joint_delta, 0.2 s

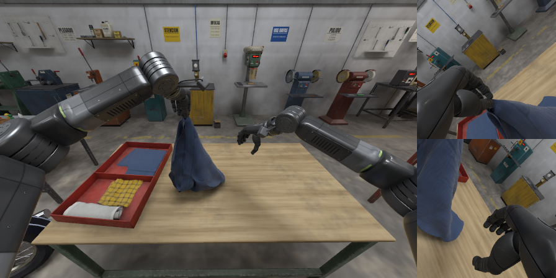R joints 84 46 -72 91 78 -59 9, 580 -174 1127, 13 7 -99, 81 57 15, 57, tips 15 11 124, 21 83 125, 4 83 125, -13 84 122, -27 86 109. L joints 102 27 -74 89 58 -81 51, 590 81 1277, 26 0 -96, -96 14 -26, 0, tips 15 -45 125, 20 -58 126, 2 -50 126, -13 -47 121, -28 -49 109. Torso joints 373. Base. Camera 84 -2 1486, 84 -1 -54, -1 -100 0

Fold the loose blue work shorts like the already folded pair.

R466493540501479484494499t499500500i501500500m500500500r500500500l500500500 L468493538506472479489500t506458474i500525488m504512493l500499500 T511 B500500500
